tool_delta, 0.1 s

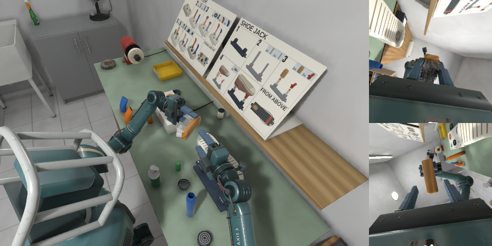R 57 586 472, -43 7 90, -9 99 -12, 65. L 38 596 580, 74 -4 -67, 7 -99 13, 36. Base. Camera 1749, 0 72 69, 100 0 0

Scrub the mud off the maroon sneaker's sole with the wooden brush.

R499499509 L500500500500500500490 B500500500
